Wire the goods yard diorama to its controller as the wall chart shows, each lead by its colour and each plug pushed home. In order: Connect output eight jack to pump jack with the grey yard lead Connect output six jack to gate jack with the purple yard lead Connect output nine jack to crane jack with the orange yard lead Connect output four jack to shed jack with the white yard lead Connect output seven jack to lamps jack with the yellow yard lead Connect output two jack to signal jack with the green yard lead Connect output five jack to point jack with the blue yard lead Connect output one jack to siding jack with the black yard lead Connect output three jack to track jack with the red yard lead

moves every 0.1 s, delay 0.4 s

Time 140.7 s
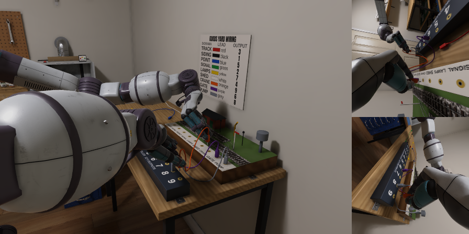C519 R502579402566570527472491595000t523546653i526572655m509556579e431512264 L528580446557569455548516586000t519456653i525430655m509444578e405556501

hold
hold
hold
hold
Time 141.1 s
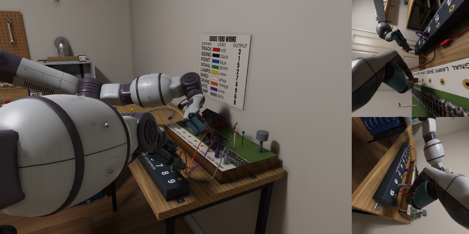C519 R502581402566570527472491595000t523546653i526572655m509556579e431512264 L529581444557569456548516586000t519456653i525430655m509444578e406556500

R500505500498500499500 L499499500497500503500
R500509499497500499500 L498499500494500505500
R500509499497500499500 L499502500495500504500
R500507499 L500504500
R500506500 L500505500
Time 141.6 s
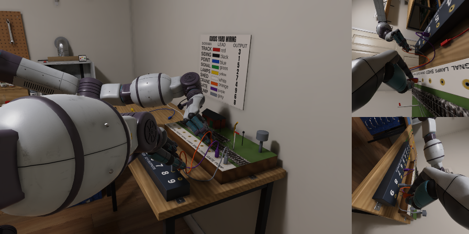C519 R502581402567570526472492596000t523546653i526572655m509556579e431512264 L529580443556570454548518586000t519456653i525430655m509444578e406556500

R500506500 L500505500e499500502
R500505500 L500505500e499500502
R500504500 L501504501e499499501
R500504500 L500503500
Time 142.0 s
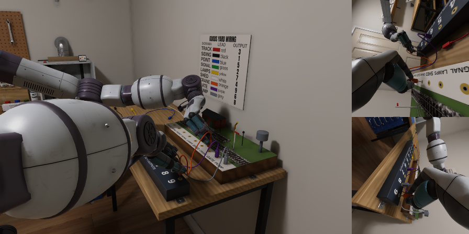C519 R502585401567570524471494596000t523546653i526572655m509556579e432513264 L529582443553569451547523585000t519456653i525430655m509444578e407557499

hold
hold
L501502500
hold
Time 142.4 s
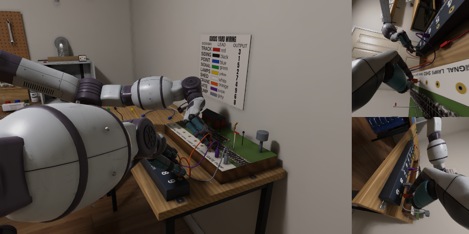C519 R502586401567570524471494596000t523546653i526572655m509556579e432514265 L529583444553569451547523585000t519456652i525430655m509444578e407556499

hold
Rt504523491i503475490 L501502500500500501500t505475491i504526489
Rt505529488i505470486 L501502501499500502500t506469488i505531485
Rt505530487i506469485 Lt507469487i506533484
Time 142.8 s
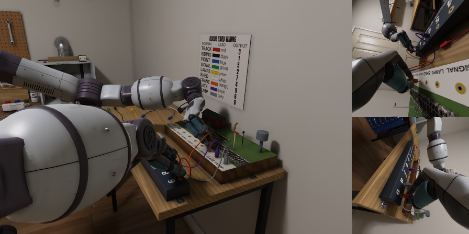C519 R502586401567570524471494596000t523546653i525572655m509556579e432514265 L529583444553569451547523585000t519456652i525430655m509444578e407556499

Rt505531486i506468485 Lt507468487
R501502500 L501502500
R501503500 L501503500
R501505499 L502505500
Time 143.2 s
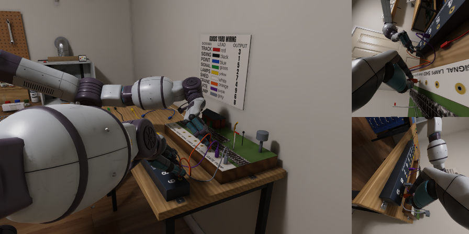C519 R502586401567570524471494596000t523546653i524571654m509556579e432514265 L529583444552570451547525585000t518455652i525430655m509444578e407556499

R501507499 L502507501
R501508498 L502509501
R502508498 L502509501
R502510498499501500500 L502510502
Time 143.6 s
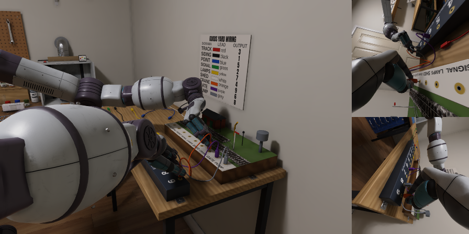C519 R502586402567570524471494596000t523546653i525572655m509556579e432514265 L529584444552569450547525585000t518455652i524430655m509444578e407556498

R502511498 L503511502
R502512498 L503512501
R503512497 L503513501
R503511498
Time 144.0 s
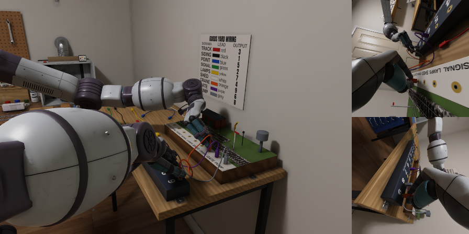C519 R502588401568569524472494596000t522547652i525572655m509556579e432514265 L529585444552569450547525584000t517454652i524430655m509444578e408556497

hold
hold
R502504499 L502504499
R501500500 L501500498
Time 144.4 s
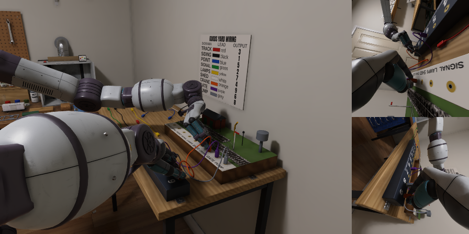C519 R502589401568569524472494596000t522547652i525572655m509556579e432515265 L529586444552569450547525584000t517454652i524430655m509444578e407557497

R500498500 L501499498
R500497500 L501498499
hold
hold
R500502500 L500502499
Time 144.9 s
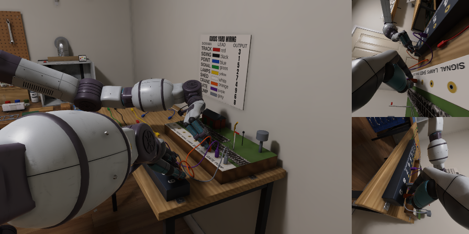C519 R502589402568570524472495596000t523547653i525572655m509556579e432515265 L529586444552570451547525585000t517454652i524430655m509444578e407557498

R499505500t503523491i503475489 L500505499t507469487
R499505499t501508498i501491497 Lt506478492i504524490m500500502
Rt501500500i501500500 Lt505496498i501504497m500501509
Rt501500500i501501500 Lt504509501i499490500m500500509
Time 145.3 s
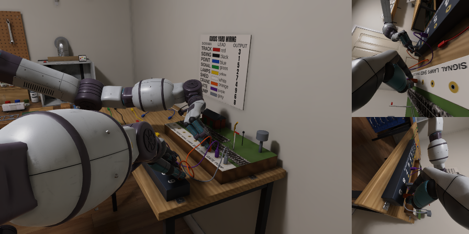C519 R502589402568570523472495596000t523546653i525572655m509556579e432515265 L529586444552570451547525585000t518455652i524430655m509444578e407557498

Rt502500500 Lt505511501i499488500m500501511
Rt502499500i501500500 Lt504511501i498487500
Rt501497500i500502500 Li499493500m500501505
Rt500491500i499506500m500499504 Lt500502500
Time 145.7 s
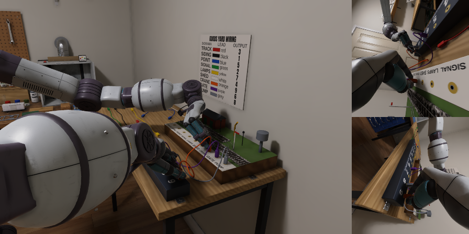C519 R502589402568570523472495596000t522545653i524573655m509556579e432515265 L529586444552569451547525585000t517456652i524429655m509445583e407557497

Rt499490500i498509499m500498508 Lt500499500
Rt499493500i499506500m500498509
Rt499497500i499502500m500499509
Rm500500503 Li500500501
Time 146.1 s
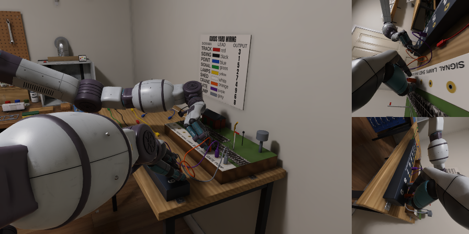C519 R502590401568570523472495596003t523543653i525576655m509556579e432515265 L529587443552570451547525585015t522467653i523417654m509446592e407557497

Rm500500503 Li500501501
Rm500500503
hold
Li500501500
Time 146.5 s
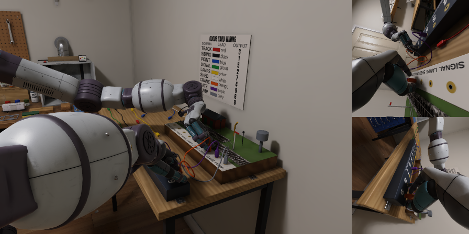C519 R502590401568570523472495596013t522535653i523582655m509554589e432515265 L529587443552570451547525585014t522466653i523417654m509446593e407557497

hold
hold
R496499499t499497500i499503500 L491498506i500503499
R492498497 L482495514t500496499i501506498m500500499
R488496496 L474492523t499499500i500502500m499500500
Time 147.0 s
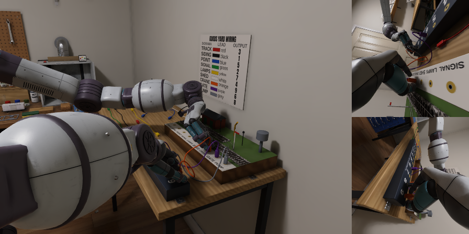C519 R502590402568570523472495596013t522534653i523582655m509554592e432515265 L529587444552570451547525585013t522465653i523418655m509446593e407557497

R486494496t500499500i500501500 L472489528499499500500t500498500i500502500e474511532
R485495496 L475491530500494503500t500494499i501506499m500500498
R487496496 L481492531500488505500t500499500i500499500m500500501
R488497497 L485493530500485507500
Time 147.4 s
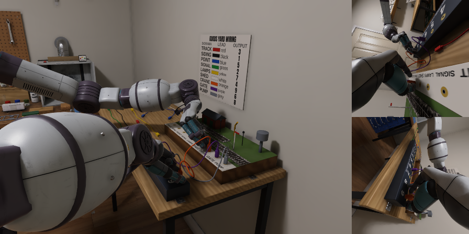C519 R499589400568570523472495596017t521532653i523584655m509554593e430515264 L522585449552570451547524585009t522463653i524423654m509446592e401561504

R488495498 L487492530501484507500
R488494500 L488492530501483507500t500502501
R489494502 L487492530501482507500e472500529
R490494504500499500500 L486492530501482507500e472498529
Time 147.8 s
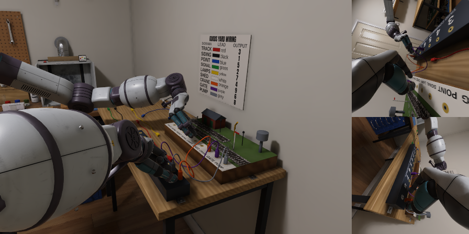C519 R493587399568570523472495596017t521532653i523584655m509554593e427513261 L513582462555574460531526591007t522461653i524423654m508446593e388566518

R491493505 L486492530501483506500e473497526
R492492506499499500500 L485493529500483507500e474496524
R492492508 L485493529501483507500
R492492508500498501500 L485493529501483507500
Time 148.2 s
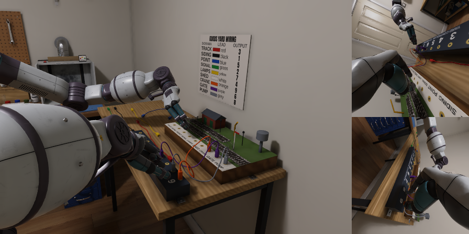C519 R489584399568570524472495596017t521532653i523584655m509554593e425513259 L508578476555580476503526596009t521463653i523421655m508446593e377566530

R493492508500498501500 L485492528501482507500
R494492509499498501500 L484492528501482507500
R494493510 L485492528501483506500
R495493509499498500500 L486493530501483507500
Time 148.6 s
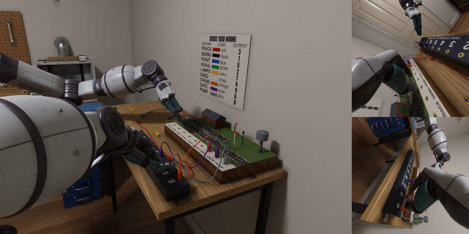C519 R485581402567570524470495595017t521532653i523584655m509554593e426513260 L501575489551586491476524594009t521463654i523421655m508446593e366563540

R495492509 L488494531502483507500
R496492510499498501500 L492495531502482507500
R496493510 L495497532501482507500
R496493510 L499498534498483506500
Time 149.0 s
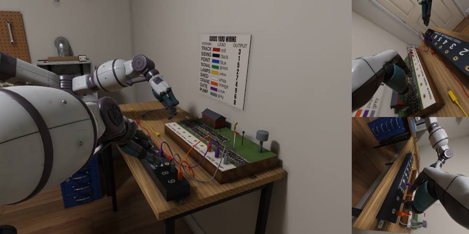C519 R482578406566571525467496595017t521532653i523584655m509554593e428513262 L494572502542591504450519585009t521463654i523421655m508446593e357559547

R496492510500498500500 L502499535495483504500
R496492510 L506500535494482503500e497494504
R496492510499498500500 L509502534494482504500
R495493510499498501500 L513503533495482503500
